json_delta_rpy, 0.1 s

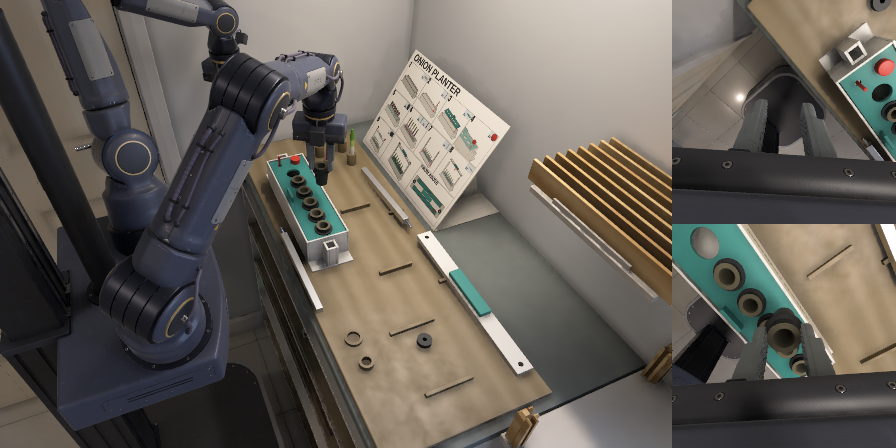R 458 112 178, 0 -1 -100, 86 -50 1, 31. L 322 363 213, -1 0 -100, 69 -72 0, 32. Base. Camera 144 -745 854, 28 67 -69, 93 -38 0

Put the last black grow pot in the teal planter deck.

{"right": {"position": {"x": -6.0, "y": 21.3, "z": 3.7}, "grip": 0.19}}
